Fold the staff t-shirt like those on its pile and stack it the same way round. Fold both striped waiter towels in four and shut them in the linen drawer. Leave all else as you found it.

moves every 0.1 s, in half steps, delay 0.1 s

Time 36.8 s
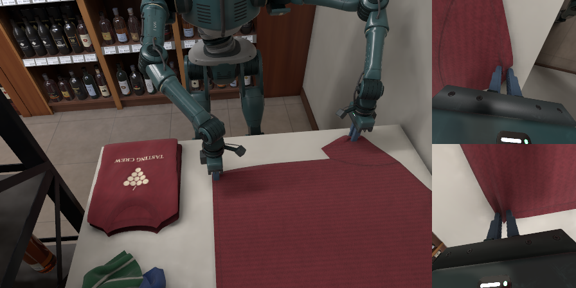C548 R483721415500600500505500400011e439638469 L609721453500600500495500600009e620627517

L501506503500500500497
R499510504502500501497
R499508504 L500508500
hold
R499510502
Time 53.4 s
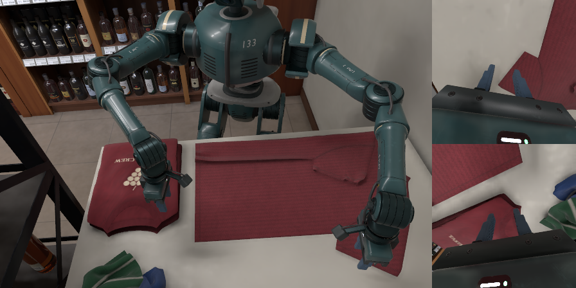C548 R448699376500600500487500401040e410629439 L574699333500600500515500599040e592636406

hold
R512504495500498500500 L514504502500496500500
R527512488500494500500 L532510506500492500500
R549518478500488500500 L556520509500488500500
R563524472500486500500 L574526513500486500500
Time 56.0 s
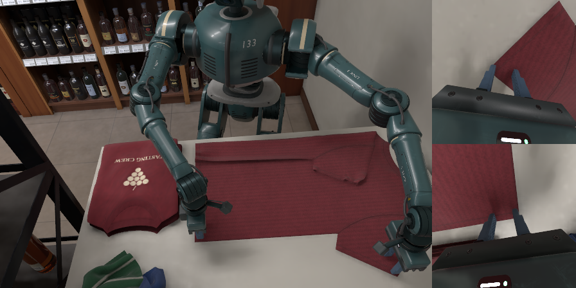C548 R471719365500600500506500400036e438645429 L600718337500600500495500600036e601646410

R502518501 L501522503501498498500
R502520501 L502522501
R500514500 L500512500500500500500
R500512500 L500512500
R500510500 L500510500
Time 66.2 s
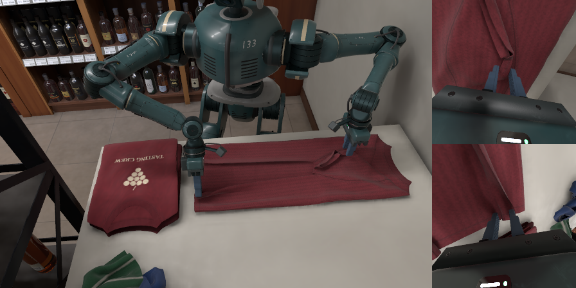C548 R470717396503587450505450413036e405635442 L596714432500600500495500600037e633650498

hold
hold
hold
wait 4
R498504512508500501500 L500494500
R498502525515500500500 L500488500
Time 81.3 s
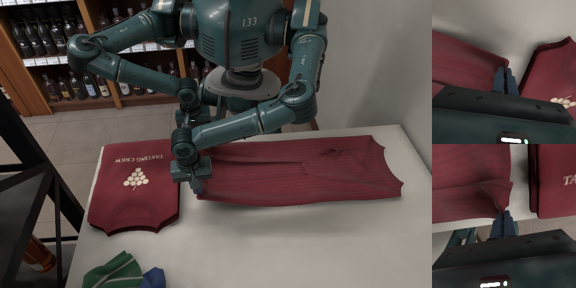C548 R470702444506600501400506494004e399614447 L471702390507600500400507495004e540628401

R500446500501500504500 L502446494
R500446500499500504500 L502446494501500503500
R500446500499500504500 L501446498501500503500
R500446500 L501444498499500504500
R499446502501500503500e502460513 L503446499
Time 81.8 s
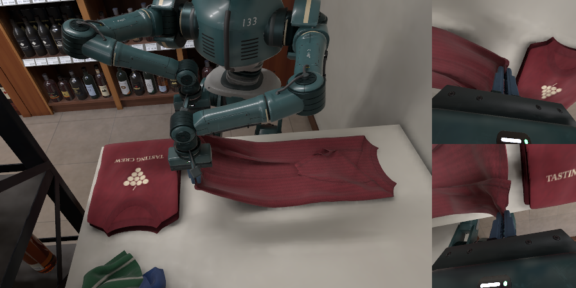C548 R470687444503600500400503494004e398604450 L472687389504600500400504495004e543620400

R499446502501500504500 L503446499501500503500
R500446500 L503446499501500503500
R500446500501500503500 L501446498499500504500
R500446500501500503500 L501446498
R500446500499500504500 L502444501499500502500
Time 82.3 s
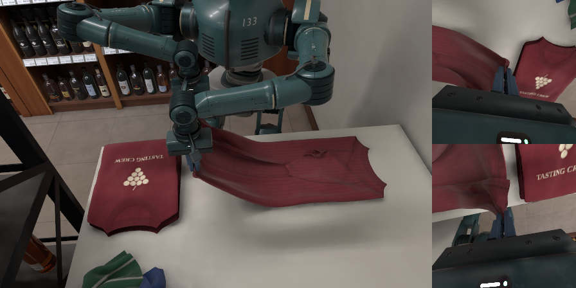C548 R470671444501600500400501494004e398595454 L472672388501600500400501495004e546613400

R500446500 L502444501501500503500
R500446500 L503444499
R500446500 L503446499
R500446500 L500446500
R500446500 L500446500
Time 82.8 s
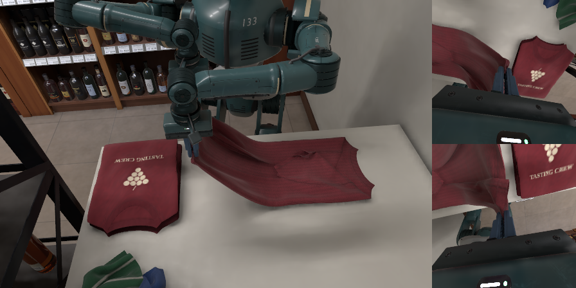C548 R470655444500600500400500494004e398589459 L472655388500600500400500495004e547606401

R500446500502500501500e503474518 L502446501
R500446500 L502444501
R502446501 L502444501
R500446500 L502446501
R500446500 L502446501
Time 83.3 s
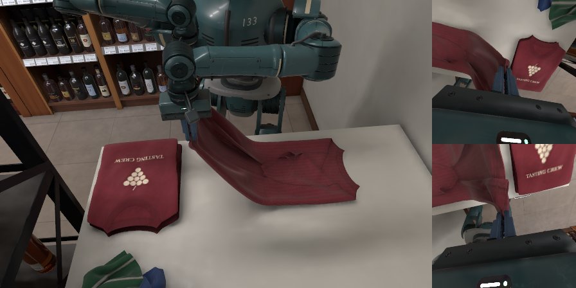C548 R470641444500600500400500494004e398583463 L473642388500600500400500495004e546599403

R500446500 L502446501
R500444500 L502444501
R500448500 L500446500
R500458500 L500458500e491472514
R500470500 L502470501e496476511
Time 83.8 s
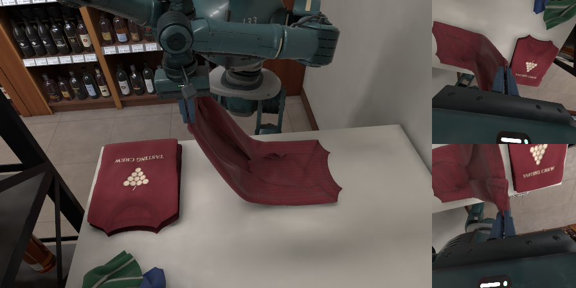C548 R470627444500600500400500494004e399579466 L473628388500600500400500495004e544592406

R500484500 L502484501e500486506
hold
R500500500
hold
hold
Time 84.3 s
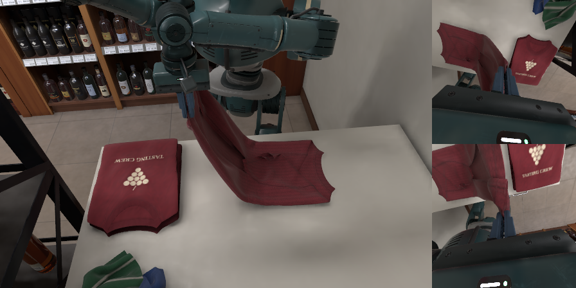C548 R470625444500600500400500494004e399578467 L473626388500600500400500495004e544590407

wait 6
B499501500
B497506500
B495514500
B493523500
R504500499499500502500 B491528500
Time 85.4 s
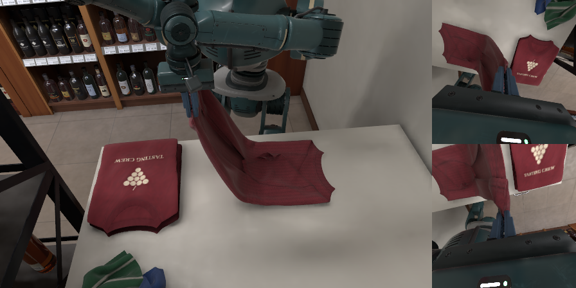C548 R477625444500600500400500494004e405578467 L481626389500600500400500495004e549590408

L503498499 B490530500
B490529500
B491526500
B493520500
B496512500
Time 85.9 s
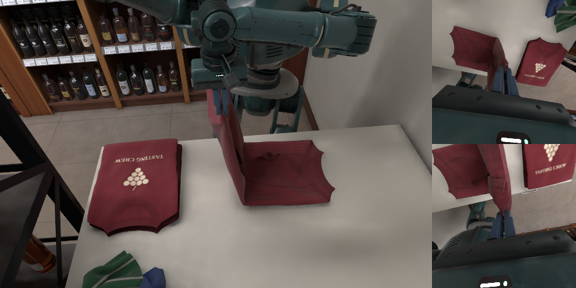C548 R492625445499600500400499494004e421578468 L496625390500600500400500495004e565590409

R497500501
hold
hold
hold
hold
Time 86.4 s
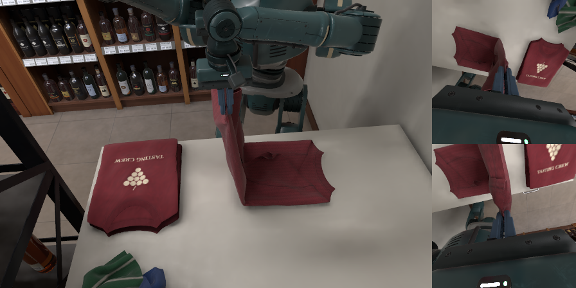C548 R492625445499600500400499494004e422578468 L495625390500600500400500495004e566590409

hold
hold
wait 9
R496510499 L496510499
R492524499 L490524499
R486538498 L484540497
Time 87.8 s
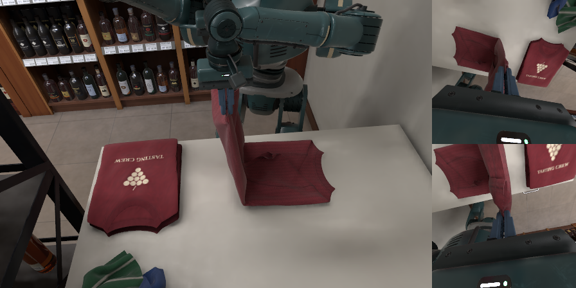C548 R492627445499600500400499494004e421579468 L495627390500600500400500495004e565591408

R480548496 L480548498
R483552495501500498500 L484554497
R490552497 L489554496
R505552497 L503552497
R519550500 L519548500
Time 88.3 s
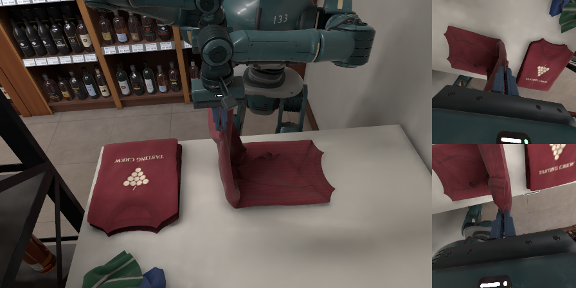C548 R488640444500600501400500494004e417586466 L491640389500600500400500495004e564597406

R532544500 L534544500
R540540500498500499500 L539540502
R542538501e538494466 L541538503
R541536503 L544536501
R541536503 L544536501
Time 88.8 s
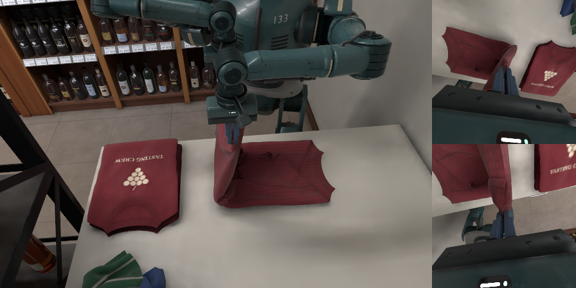C548 R498652445500600500400500494004e426586456 L501652389500600500400500495004e576602402

R542538501 L544536501
R542538501 L542538501
R544536501 L542538501501498498500
R542536501 L541538503
R541538503 L541538503
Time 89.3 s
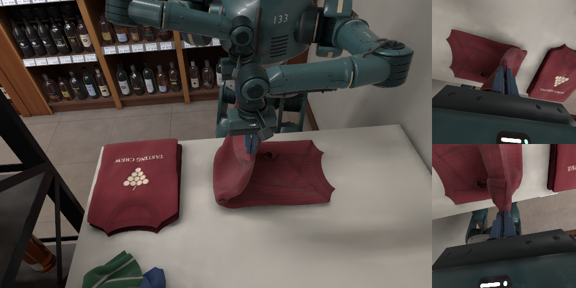C548 R509662445500600500400500494004e438587446 L512662390501600500400501494004e587607401

R542538501499502497500 L542538501
R542538501 L542538501501500498500
R541538503501500498500 L542538501
R541538503 L541538503
R542538501 L542538501
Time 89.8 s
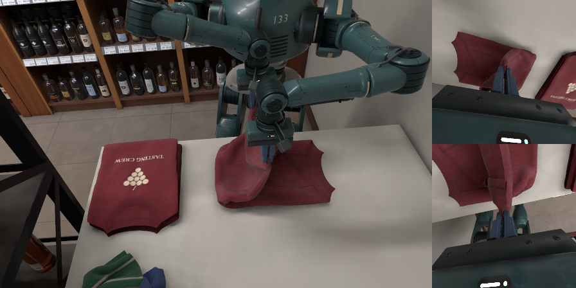C548 R521673446501600501400501495004e451592439 L524673390502600500400502494004e598612402

R542538501499500497500 L543538503499500497500
R539538502 L542538501
R539536502 L542538501
R542538501 L541538503
R544538501501500498500 L541538503501500498500
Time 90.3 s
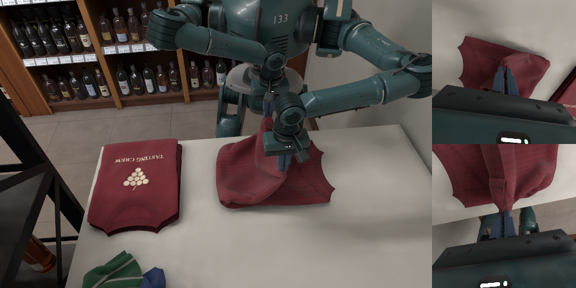C548 R532683446502600500400502495004e465598434 L535683391503600500400503494004e608617404

R542538501 L542538501
R539538502499500497500 L542538501501500498500e532512512
R541538503 L541538503e529506513
R542538501499500497500 L541540503e531512514
R542538501e537540495 L542538501501500498500
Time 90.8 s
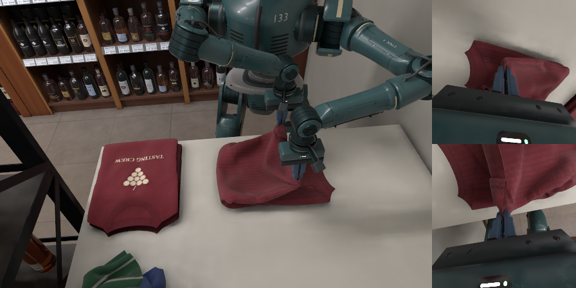C548 R543694447504600500400504494004e477606432 L546694391504600500400504494004e617621408

R540536500e532552493 L540536500
R533532502501500498500e518550495 L533532502499500497500
R523520501e513534498 L523520501e512506510
R512510502e509522499 L512510502e506500502
hold
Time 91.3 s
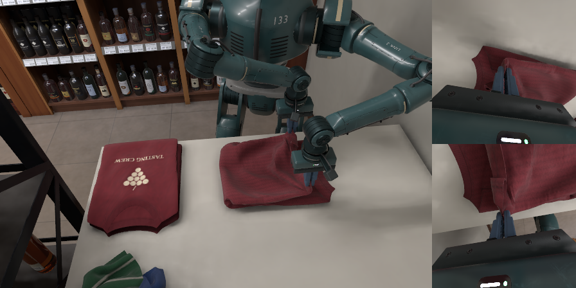C548 R552702447505600501400505495004e483616431 L555702392505600500400505494004e622624411

L500502500
hold
hold
hold
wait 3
R509504499 L508504501
